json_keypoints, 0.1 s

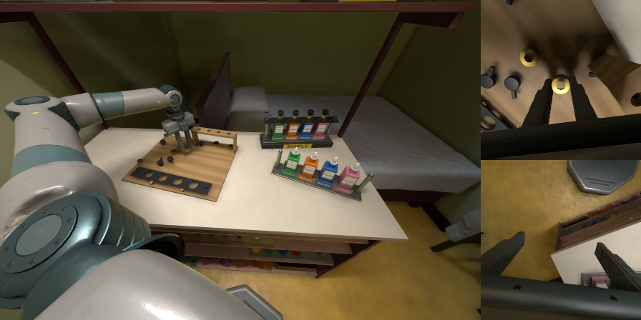R 439 -282 258, 0 0 -100, 0 100 0, 128. L 481 612 45, 0 0 -100, 99 -16 0, 30. Base. Head 34 44. Camera 122 48 557, 59 40 -70, 56 -83 0
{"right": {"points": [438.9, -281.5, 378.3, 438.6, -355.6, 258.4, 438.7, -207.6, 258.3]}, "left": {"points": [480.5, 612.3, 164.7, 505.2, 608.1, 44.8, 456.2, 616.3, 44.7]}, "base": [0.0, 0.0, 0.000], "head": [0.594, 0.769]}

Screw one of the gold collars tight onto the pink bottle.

{"right": {"points": [438.7, -282.1, 378.3, 438.5, -356.1, 258.3, 438.5, -208.1, 258.3]}, "left": {"points": [496.2, 562.0, 222.2, 515.6, 558.8, 102.2, 476.3, 564.7, 102.3]}, "base": [-0.1, 0.0, 0.000]}
